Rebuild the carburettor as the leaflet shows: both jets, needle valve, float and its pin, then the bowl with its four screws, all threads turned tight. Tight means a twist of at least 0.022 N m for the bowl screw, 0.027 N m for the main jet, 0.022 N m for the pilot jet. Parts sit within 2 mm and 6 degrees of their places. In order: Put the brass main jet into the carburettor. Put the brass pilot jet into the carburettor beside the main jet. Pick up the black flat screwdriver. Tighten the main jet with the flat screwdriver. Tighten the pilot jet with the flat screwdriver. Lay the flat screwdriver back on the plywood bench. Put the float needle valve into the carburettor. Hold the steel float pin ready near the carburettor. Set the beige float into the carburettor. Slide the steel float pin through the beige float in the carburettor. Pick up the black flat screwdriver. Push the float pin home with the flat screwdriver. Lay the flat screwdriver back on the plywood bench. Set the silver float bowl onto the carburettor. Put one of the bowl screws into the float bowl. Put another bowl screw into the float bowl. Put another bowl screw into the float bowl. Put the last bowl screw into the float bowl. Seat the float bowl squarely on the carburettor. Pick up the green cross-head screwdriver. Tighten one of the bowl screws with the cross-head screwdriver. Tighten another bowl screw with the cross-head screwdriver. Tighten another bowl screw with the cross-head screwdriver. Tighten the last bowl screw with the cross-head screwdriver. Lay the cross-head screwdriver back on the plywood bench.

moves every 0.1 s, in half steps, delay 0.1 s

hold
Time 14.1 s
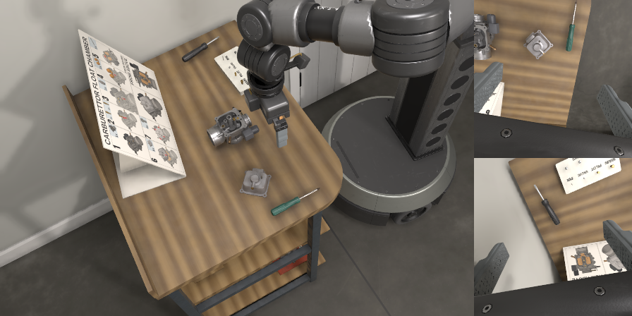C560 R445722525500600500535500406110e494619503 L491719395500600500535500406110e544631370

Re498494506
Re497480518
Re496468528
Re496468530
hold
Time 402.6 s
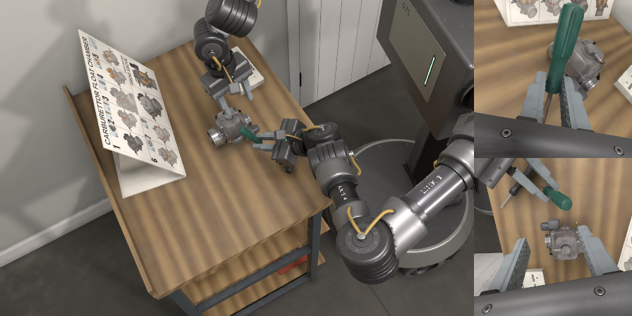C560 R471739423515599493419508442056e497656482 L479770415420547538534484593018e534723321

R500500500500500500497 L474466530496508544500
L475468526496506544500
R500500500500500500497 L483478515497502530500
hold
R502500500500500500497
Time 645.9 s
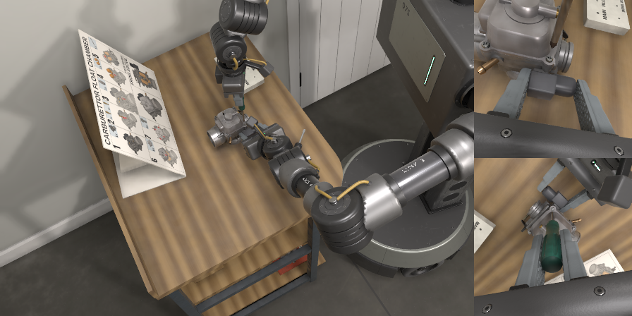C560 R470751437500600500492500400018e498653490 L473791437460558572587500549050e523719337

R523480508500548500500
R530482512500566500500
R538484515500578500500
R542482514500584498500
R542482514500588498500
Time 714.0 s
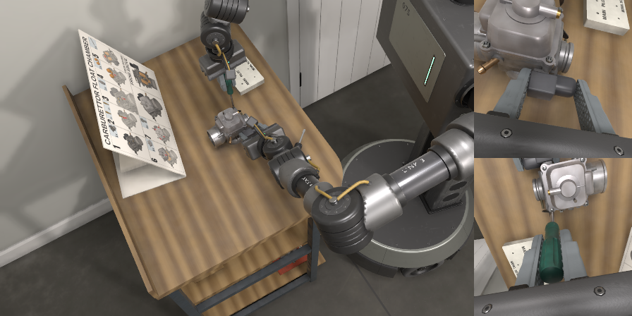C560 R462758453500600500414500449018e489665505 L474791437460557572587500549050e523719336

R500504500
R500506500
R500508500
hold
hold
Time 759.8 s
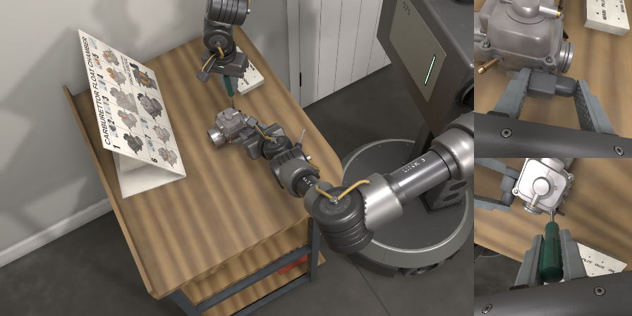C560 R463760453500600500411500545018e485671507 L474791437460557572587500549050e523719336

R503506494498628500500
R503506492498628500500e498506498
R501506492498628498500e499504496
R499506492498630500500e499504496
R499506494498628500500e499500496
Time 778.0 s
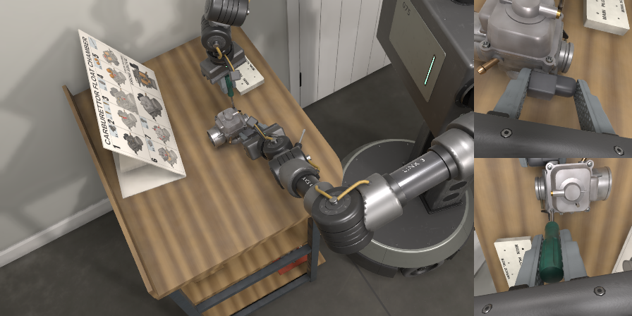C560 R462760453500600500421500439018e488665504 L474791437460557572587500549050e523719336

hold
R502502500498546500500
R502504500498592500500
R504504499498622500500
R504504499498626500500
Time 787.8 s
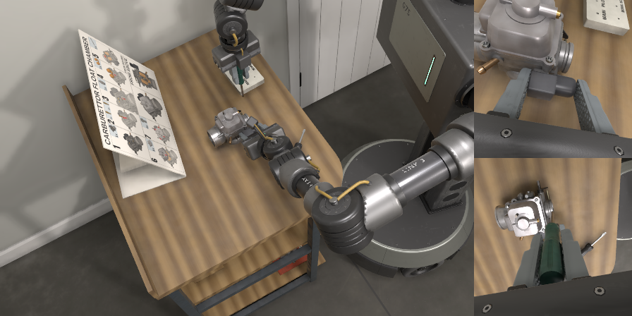C560 R475748452500600500578501562020e492659509 L474791437460557572587500549050e523719336

R574470509500418498500e518470522
R574472509500416498500e517476519
R567474510500418500500
R554478508500416500500
R534482504500416500500
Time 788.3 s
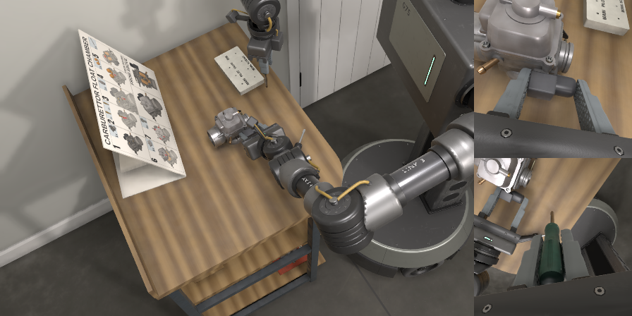C560 R492741454500600500519500598020e497652513 L474791437460557572587500549050e523719336

R508492499500418498500
R483502495500418500500e503494492
R453512490500418500500e497502483
R431520486500418500500e490510476
R413526484500416500500e485520469
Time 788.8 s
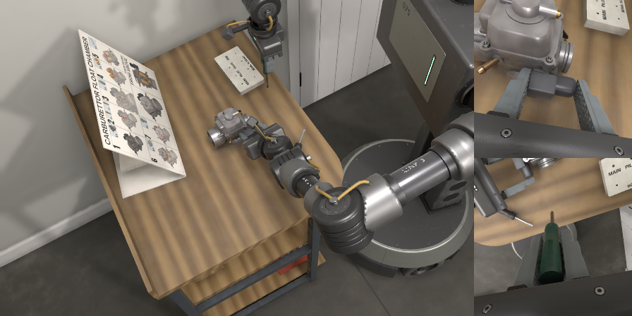C560 R486742452501600500451500587020e497652511 L474791437460557572587500549050e523719336

R406530483500418502500e484520463
R400530482498418502500e485522457
R400528480498418502500e485524450
R400530482500418502500e483534448
R406528483500422502500e478544451
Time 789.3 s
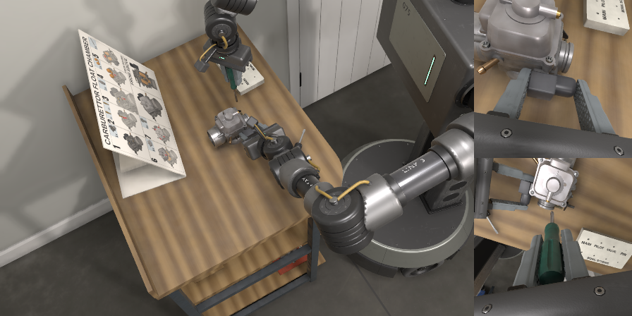C560 R462749448501600500407501536020e493658500 L474791437460557572587500549050e523719336

R419524486500434502500e477548459
R441518489500450502500e483538471
R469510494500472502500e491522482
hold
hold
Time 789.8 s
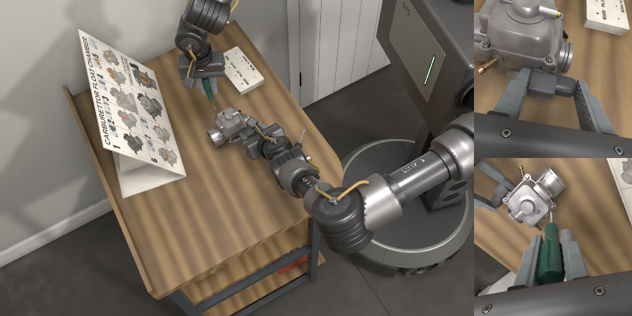C560 R450753446500600500400500500020e489666493 L474791437460557572587500548050e523719336

hold
hold
R500506498500512500500
R502514498500526500500
R502520500500536500500
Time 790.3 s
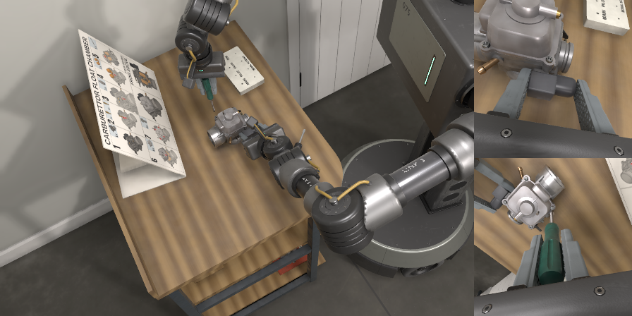C560 R450754446500600500400500505020e489666493 L474791437460557572587500549050e523719336

R504520501500536500500
R502516500500534500500
R502516500500530500500
R502510500500518500500
hold
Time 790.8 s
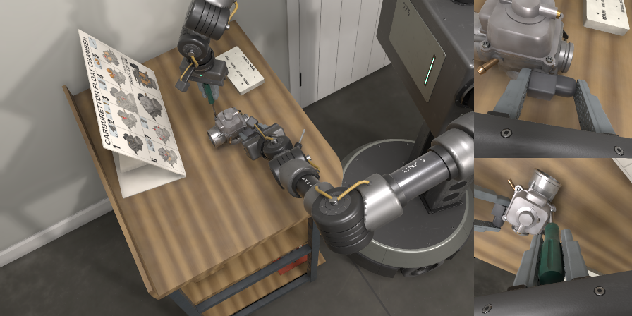C560 R450759446500600500405500533020e487670494 L474791437460557572587500549050e523719336

hold
R500500500
R500502500
hold
R500506500500502500500
R500508500
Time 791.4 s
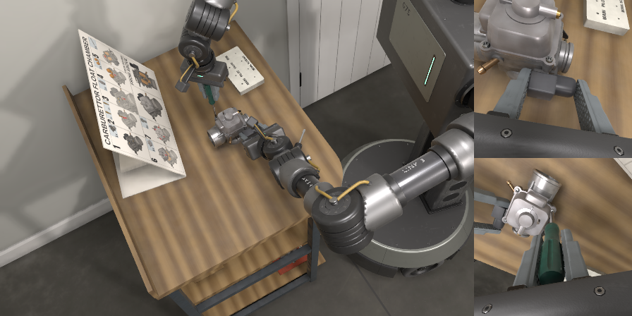C560 R450759446500600500406500534020e486671494 L474791437460557572587500549050e523719336

R500508500
hold
hold
R500500500
R500494502
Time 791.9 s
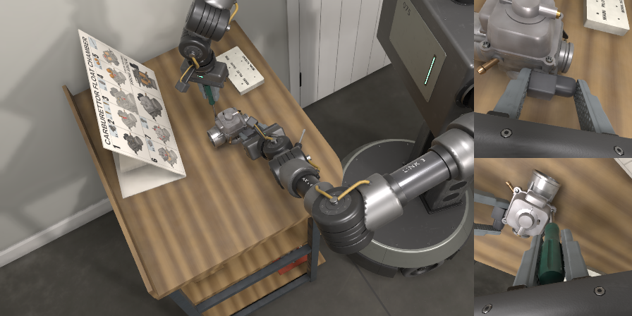C560 R450760446500600500406500534020e486671494 L474791437460557572587500549050e523719336

hold
hold
hold
R500500500
R500502500
R502504500
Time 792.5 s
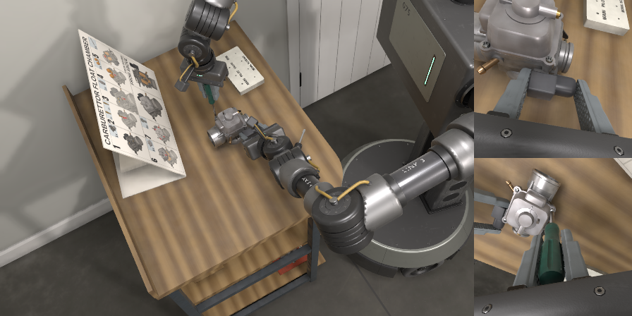C560 R450759446500600500406500534020e486671494 L474791437460557572587500549050e523719336

R502506500
R500508500
R500506500
hold
hold
R502504498500546500500
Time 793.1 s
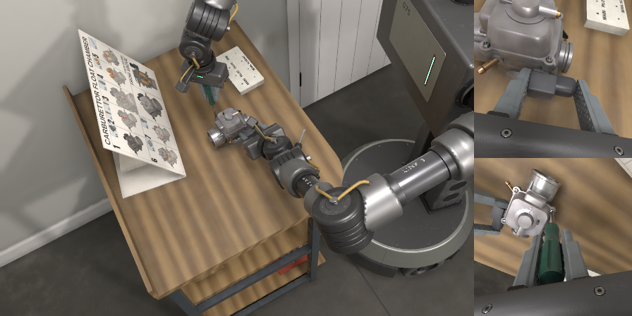C560 R450760446500600500406500534020e486672494 L474791437460557572587500549050e523719336

R505506497500594500500
R505506495498624500500
R503506494498626500500e494516501
R501506492498628498500e499506496
R501506492498628498500e501500494
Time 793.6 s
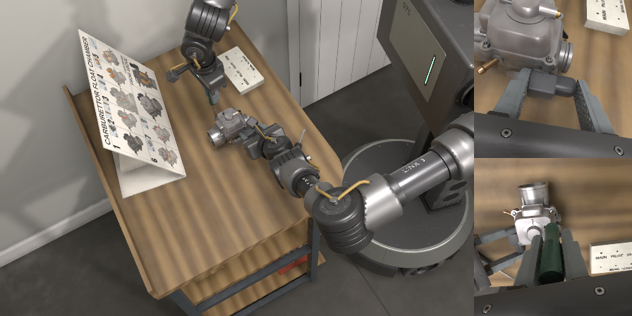C560 R451760445500600500459500591020e485675495 L474791437460557572587500549050e523719336

R499506492500630500500e499504492
R499506492500628500500e499508496
R497506493498626500500e499506496
R495506493498626500500e498506498
R495506495498628500500e497508495
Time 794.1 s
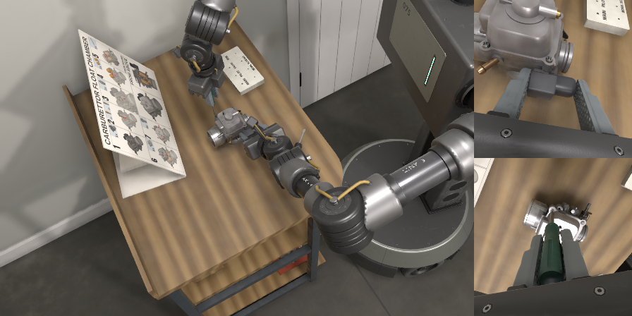C560 R451760444500600500561500580020e485675493 L474791437460557572587500549050e523719336

R495506495500626500500e499506496
R494506497498628500500e498504498
R492506499498628500500e500502498
R494506501498628500500e498504500
R494506501498626500500e497506504
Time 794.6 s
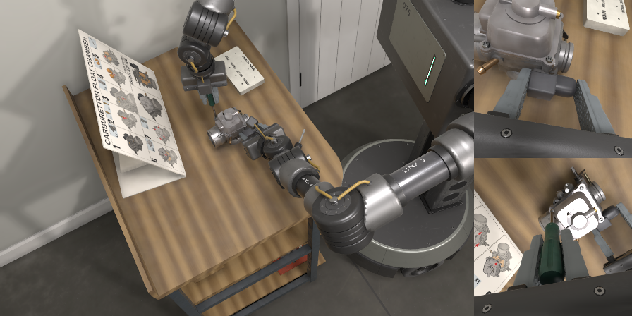C560 R450760443500600500599500486020e485676492 L474791437460557572587500549050e523719336

R493506503500626500500e497506504
R495506503498628500500e495510503
R495506503498628500500e497506506
R497506506498620500500
R497506504498580500500
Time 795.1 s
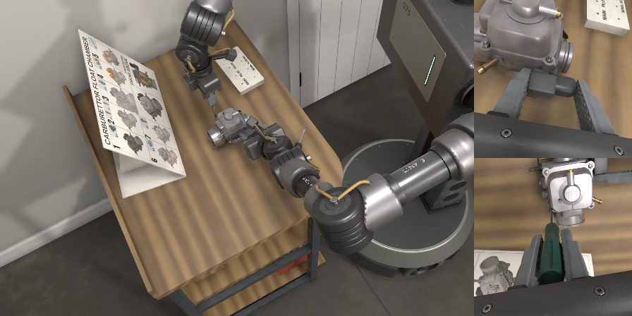C560 R449760444500600500546500411020e485676492 L474791437460557572587500549050e523719336

hold
R500506500500508500500
R500504498
R500500498
R500494500
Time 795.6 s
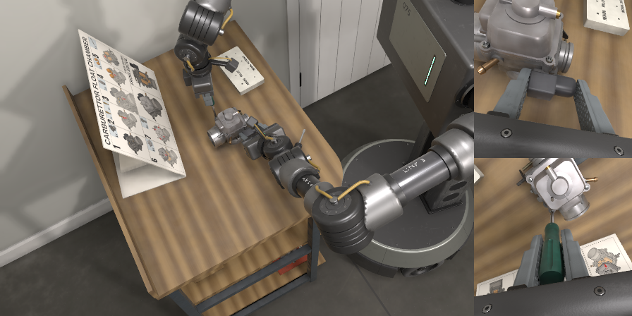C560 R448760444500600500512500401020e484678493 L474791437460557572587500549050e523719336

R500490500
R500490500498492500500
R501494496500452500500e507484495
R501498496500408500500
R503500494500382500500
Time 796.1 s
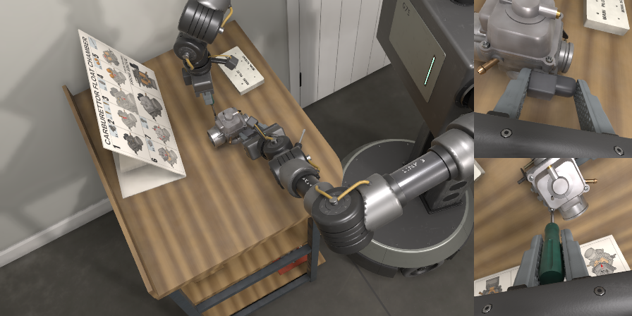C560 R448759444500600500523500403020e485676493 L474791437460557572587500549050e523719336

R505500497500376500500
R505500497500374500500
R507498497500374500500
R506498499500374500500
R506498501500374502500e504490503
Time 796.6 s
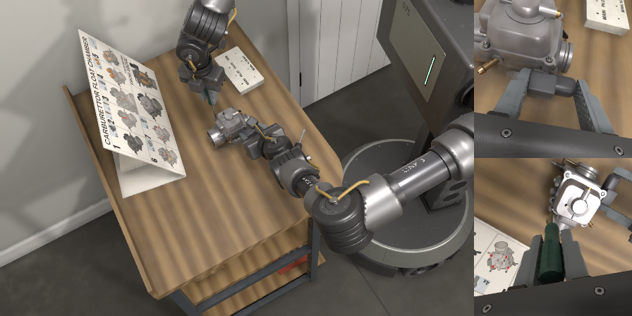C560 R450759443500600500598500480020e488670490 L474791437460557572587500549050e523719336

R506500501500374502500e499500508
R506500503500374500500
R506500503500374500500e501496504
R506498503500374500500e501496506
R503500507500374500500e498500510
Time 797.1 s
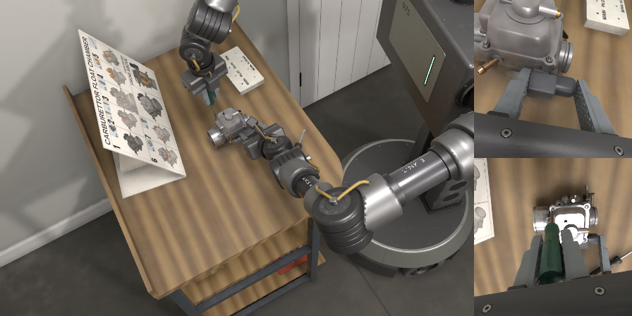C560 R451759443500600500564500576020e488669492 L474791437460557572587500549050e523719336

R503500507500374500500e499500508
R501500506500374500500e499502508
R501500506500374500500e499500506
R497498506500372500500e499500506
R497500506500372500500
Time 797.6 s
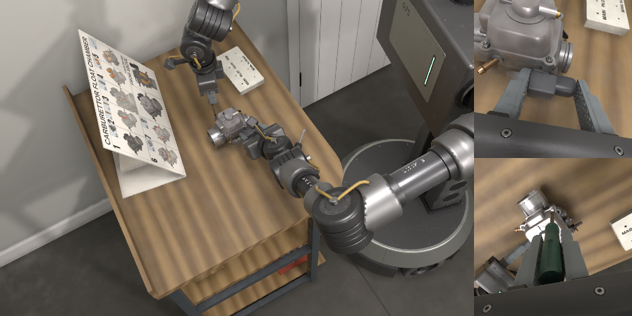C560 R451759445500600500464500593020e488669493 L474791437460557572587500549050e523719336

R495500505500372500500e502498502
R495500503500372500500e500502502
R493498503500374500500e497506504
R493500503500382500500e496508501
R496500501500420500500
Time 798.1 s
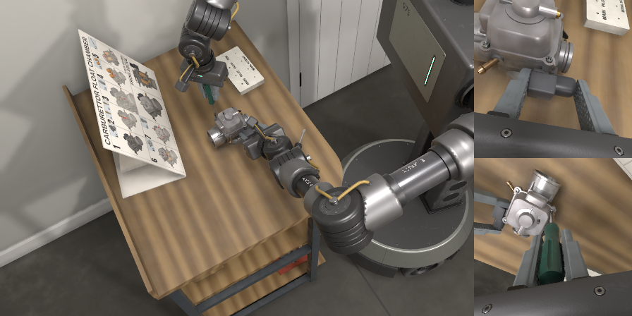C560 R450759446500600500401500513020e487669493 L474791437460557572587500549050e523719336

hold
hold
R502500500
R500502500
R500504500
R500506500
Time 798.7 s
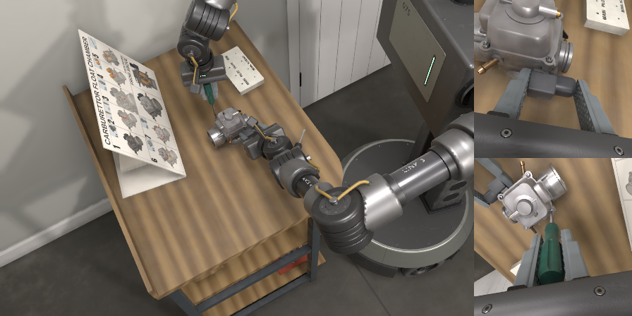C560 R450759446500600500401500489020e487670493 L474791437460557572587500549050e523719336

R500508500500498500500
R500506500
hold
hold
R502504498500548500500
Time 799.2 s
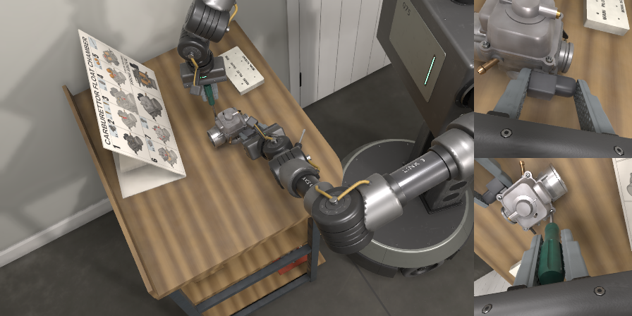C560 R450760446500600500401500488020e487670493 L474791437460557572587500549050e523719336

R504506499500596500500
R507506497500624500500
R507506497498628500500
R505506495498628500500e493516507
R505506495498630500500e498506502
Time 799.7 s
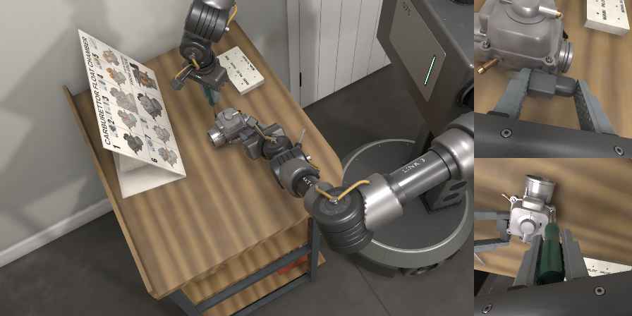C560 R451760446500600500423500564020e485675495 L474791437460557572587500549050e523719336

R503506492500628500500e499506496
R501506492500628500500e499506496
R499506492498630500500e499504496
R499506494498630500500e499502494
R497506493498628500500e501500494
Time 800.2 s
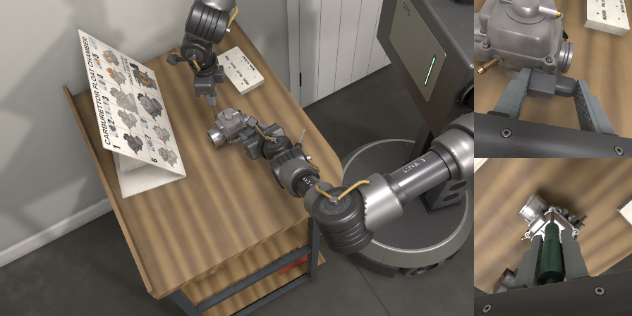C560 R451760444500600500520500598020e485675494 L474791437460557572587500549050e523719336

R495506493498626500500
R495506493500628500500e499506494
R495506495500628500500e499504494
R494506497498628500500e499502496
R492504499498628500500e500502498
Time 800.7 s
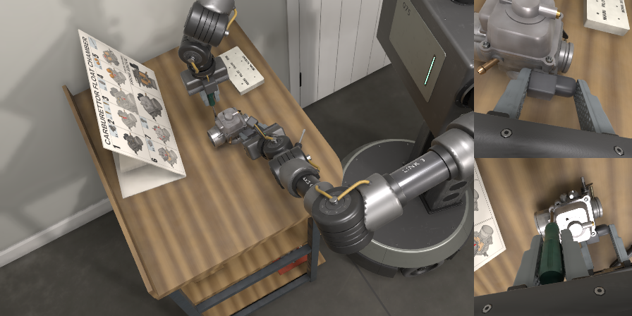C560 R450760443500600501596500529020e485676492 L474791437460557572587500549050e523719336

R492504501498626500500e498506500
R494504501498628500500e496506499
R494504501500630500500e497506504
R495504503500628500500e497506504
R495504505500628500500e497508508
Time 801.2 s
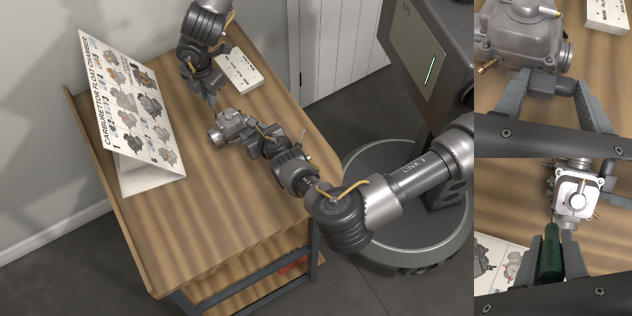C560 R449760444500600500564500423020e485676491 L474791437460557572587500549050e523719336

R497504506498620500500e496506509
R499504504498582500500
hold
R500504500500508500500
hold
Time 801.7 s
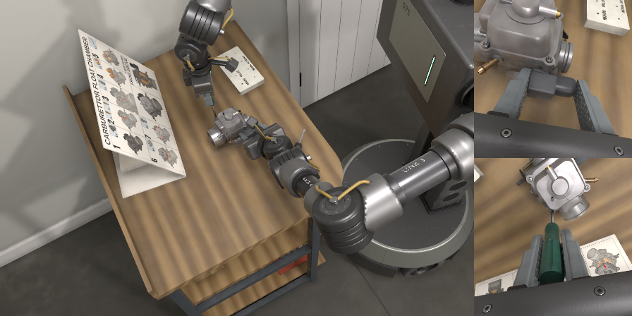C560 R448760444500600500513500401020e484677493 L474791437460557572587500549050e523719336

R500498498
R500492498
R500490498
R500492500500492500500
R500496500500452500500
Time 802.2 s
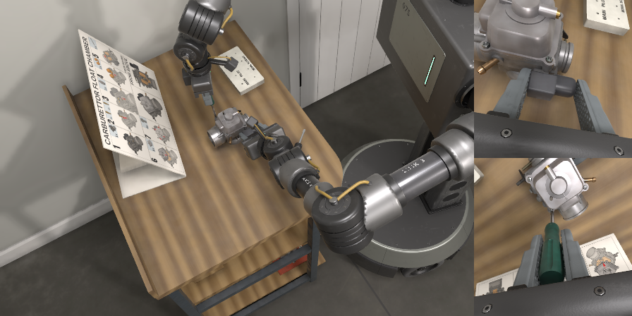C560 R448759444500600500513500401020e485677493 L474791437460557572587500549050e523719336

R503498496500408502500e509476494
R505498495500380502500
R505498495500374500500
R505500497500374500500
R505500497500374500500e507486493
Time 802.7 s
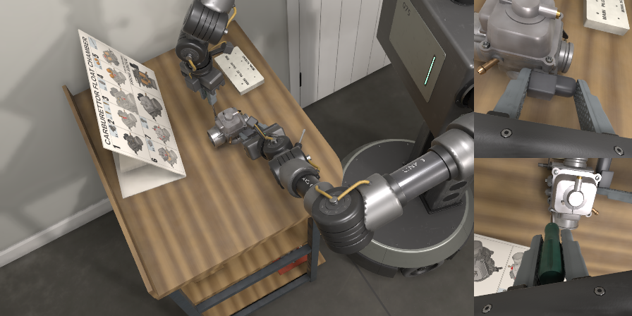C560 R449759443500600500587500451020e487671491 L474791437460557572587500549050e523719336

R506500499500374500500
R506498499500374500500e502496502
R506498501500374502500e499498506
R506500503500374500500
R505500505500374500500e501496506
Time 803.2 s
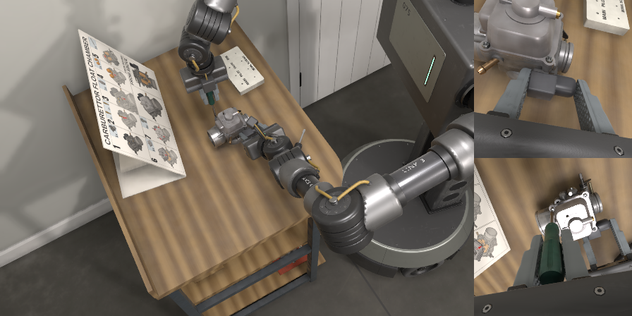C560 R450759443500600500590500543020e488670491 L474791437460557572587500549050e523719336

R505500505500374500500e499502508
R503500505500374500500e498502510
R501500506500372500500e499500506
R501498506500372500500e499500508
R501500506500374502500e499500508
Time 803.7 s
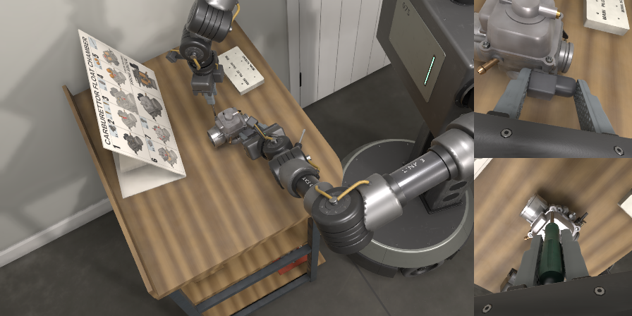C560 R451759444500600500505500600020e488669492 L474791437460557572587500549050e523719336

R499500506500372502500e499498506
R497500506500374500500e499500504
R495498505500374500500e498502502
R495500505500374500500e500502502
R493500503500372500500e500500498
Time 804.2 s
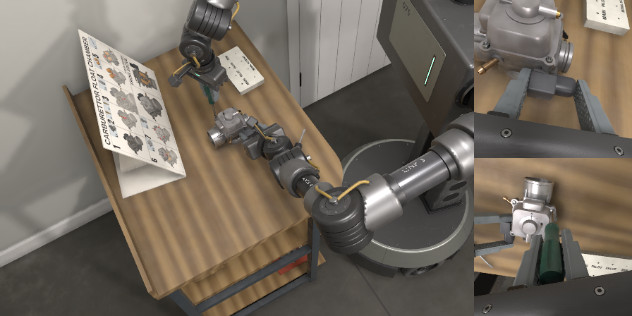C560 R451759446500600500415500553020e487669493 L474791437460557572587500549050e523719336

R494500501500380500500e498504498
R496498499500420500500
hold
R500500500
R500502500500500500500
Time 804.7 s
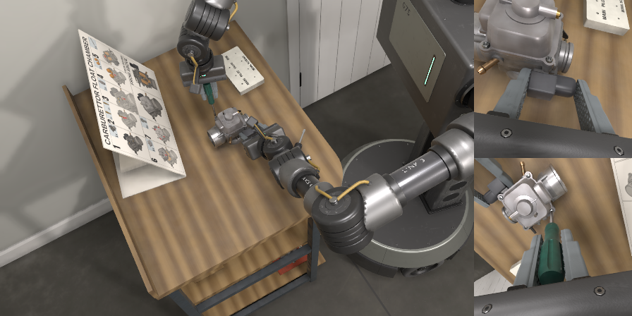C560 R450759446500600500401500488020e487669493 L474791437460557572587500549050e523719336

hold
R500502500
R500506500
R502510500
hold
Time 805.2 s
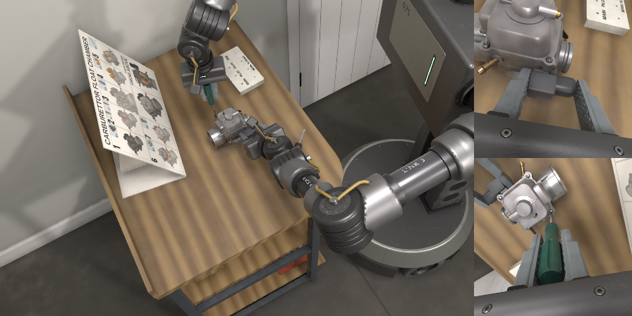C560 R450760446500600500401500488020e487670493 L474791437460557572587500549050e523719336

hold
hold
R500500502
R502494502
R502492502
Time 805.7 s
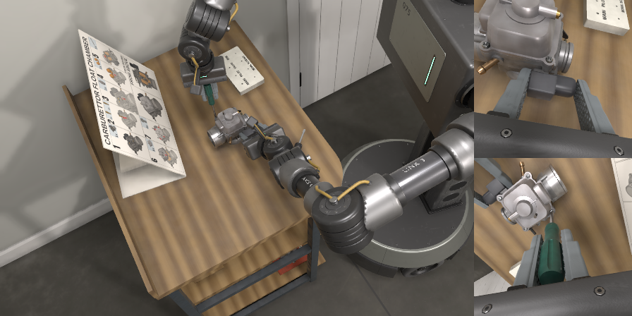C560 R450760446500600500401500488020e487670493 L474791437460557572587500549050e523719336

hold
hold
R500502500
hold
R500504500
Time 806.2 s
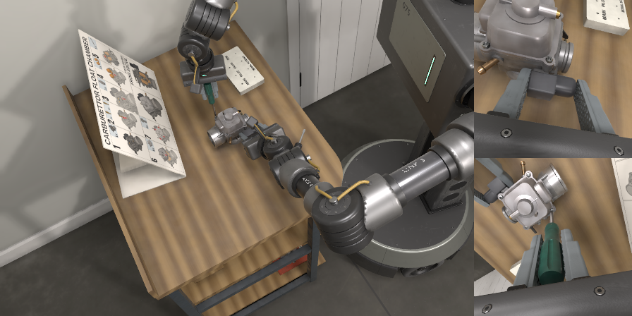C560 R450759446500600500401500488020e487669494 L474791437460557572587500549050e523719336

R500506500
R500508500
R500506500
hold
hold
R502502498500546500500
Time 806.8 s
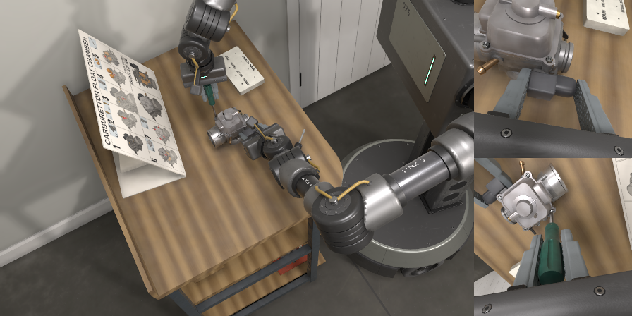C560 R450760446500600500401500488020e487670494 L474791437460557572587500549050e523719336

R504504499500594500500
R505504497500622500500
R505504497498626500500
R505504495498628500500e493516505
R503504494498628500500e498506502
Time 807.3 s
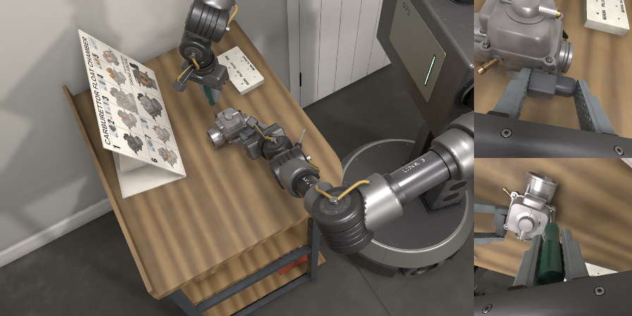C560 R451760446500600500423500564020e485675495 L474791437460557572587500549050e523719336

R503504492500628500500e499506496
R501504492500628500500e499506496
R499504492498628500500e499504496
R499504492498628500500e501500494
R497504493498626500500e500500490
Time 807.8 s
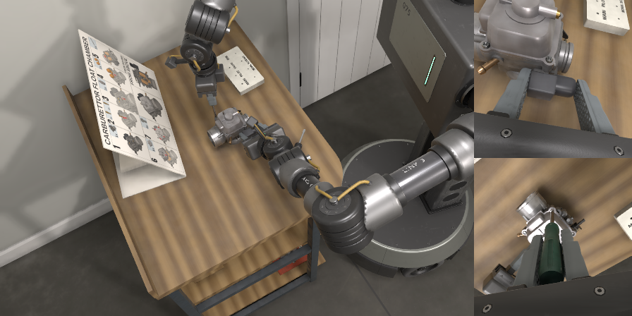C560 R451760444500600500519500598020e485675494 L474791437460557572587500549050e523719336

R495504493500626500500e499506494
R495504493500628500500e499506494
R495504495500628500500e499506496
R492504497498628500500e500502498
R492504499498628500500e498506500
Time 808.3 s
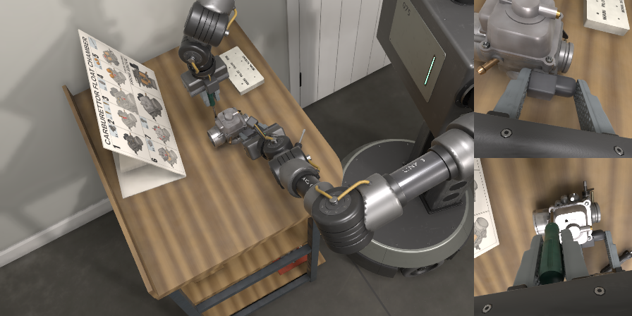C560 R451760443500600501591500541020e485676492 L474791437460557572587500549050e523719336

R492504499500628500500e500504500
R494504501500628500500e500500500
R493504503500626500500
R495504503500628502500e497506506
R495504505500628500500
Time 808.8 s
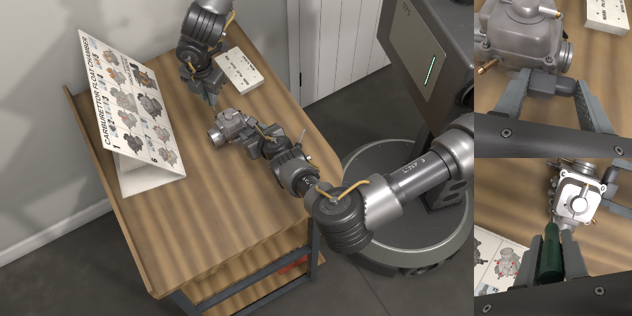C560 R449760443500600500573500432020e485677492 L474791437460557572587500549050e523719336

R497504506500618500500e496508509
R497504504498582500500
hold
hold
R500502498
